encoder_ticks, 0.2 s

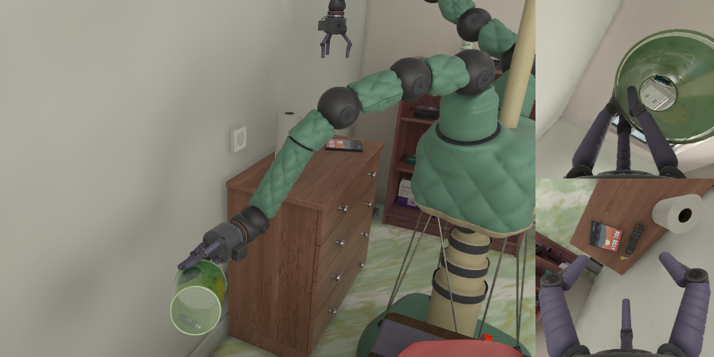R joints -14 63 -17 58 -20 82 18, 684 -71 395, 0 0 -100, 0 100 0, 102. L joints 66 74 4 55 -143 70 -138, 240 920 81, -21 98 -4, -42 -13 -90, 10. Torso joints 246. Camera -448 1352 627, 66 -64 -39, -68 -73 3
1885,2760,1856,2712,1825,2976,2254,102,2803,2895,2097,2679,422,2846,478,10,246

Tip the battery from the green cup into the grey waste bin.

1885,2760,1856,2713,1825,2976,2254,102,2791,2999,2076,2577,390,2931,390,0,246
